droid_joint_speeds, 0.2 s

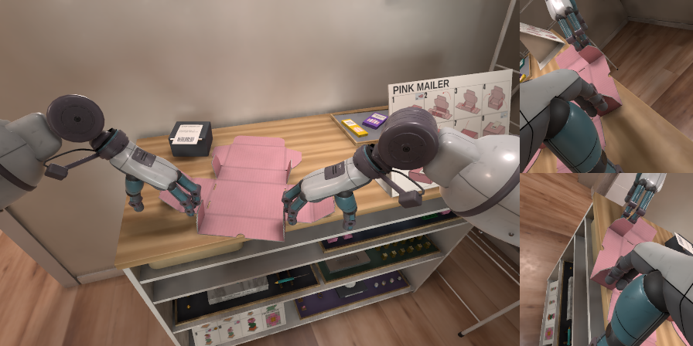R joints 82 56 -54 124 82 -71 -19, 586 -134 64, 6 -7 -100, 22 97 -5, 100, tips 22 -3 154, 30 117 155, 5 118 154. L joints 85 61 -56 112 99 -73 -48, 625 224 65, 7 5 -100, 0 100 5, 102, tips 21 3 153, 30 -118 155, 6 -119 155. Torso joints 413. Base. Head 0 41. Camera 225 0 514, 76 0 -65, 0 -100 0

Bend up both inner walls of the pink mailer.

[0.02, -0.14, -0.04, 0.05, -0.14, -0.04, 0.16, 0.15, 0.000, 0.000, 0.000, 0.000, 0.000, 0.000, 0.000, 0.000, 0.000, -0.01, -0.06, -0.01, 0.13, -0.11, 0.04, 0.18, 0.16, 0.000, 0.009, -0.006, 0.001, -0.011, -0.001, 0.002, -0.009, -0.001, 0.000, 0.000, 0.000, 0.00, 0.00, 0.00]
